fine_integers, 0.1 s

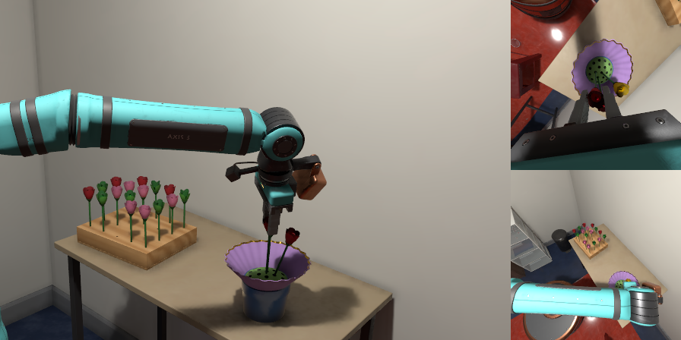R 467 -417 257, 25 10 -96, 73 63 26, 25. Base. Camera -539 -761 735, 88 34 -32, 38 -93 6
46660,-41659,25690,12392,26652,2975,2473,0,0,0

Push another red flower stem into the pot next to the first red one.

47262,-41439,23151,12367,26597,3080,2293,-6,6,-1
